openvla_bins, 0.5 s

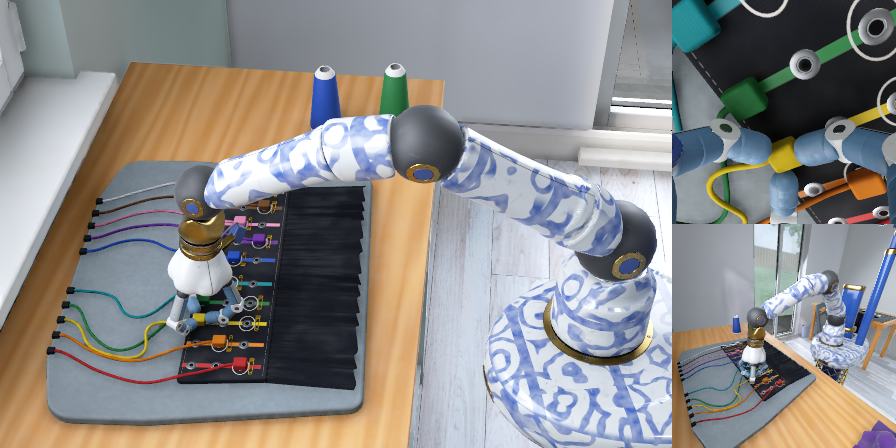R -206 145 1672, -9 75 66, 45 62 -64, 18, tips 0 -17 132, 14 8 132, -15 9 133. Camera 1245, -2 -75 -66

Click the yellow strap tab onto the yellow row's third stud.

139 122 122 128 128 128 5 128 130 126 126 127 125 131 126 125
